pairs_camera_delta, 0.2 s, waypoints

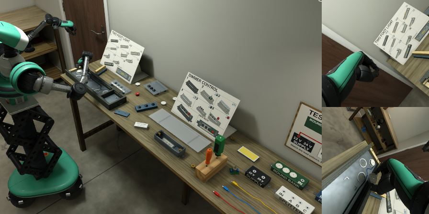R -576 -288 2368, 17 56 81, -79 -41 45, 20, tips 15 23 124, 15 69 125, 7 45 63, -10 43 56, -22 42 51. L -686 -578 2429, 22 57 79, -89 45 -7, 0, tips 13 -43 123, 18 -53 126, 6 -44 68, -10 -41 60, -22 -41 55. Base. Camera 2232, 2 -78 -62

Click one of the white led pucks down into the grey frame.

R: position x=-12 y=+0 z=+11 rotation rx=-0.7 ry=-1.9 rz=-3.0 grip=-15 thumb thumb_x=+1 thumb_y=+12 thumb_z=-2 index index_x=+2 index_y=-11 index_z=-3 middle middle_x=+0 middle_y=-1 middle_z=+0 ring ring_x=+0 ring_y=+0 ring_z=+0 little little_x=+0 little_y=+0 little_z=+0 | L: position x=+0 y=+0 z=+0 thumb thumb_x=+2 thumb_y=-3 thumb_z=-1 index index_x=+0 index_y=+2 index_z=-1 middle middle_x=+0 middle_y=+0 middle_z=+0 ring ring_x=+0 ring_y=+0 ring_z=+0 little little_x=+1 little_y=+0 little_z=-1 | base forward=+0 left=+0 turn_left=+0.0
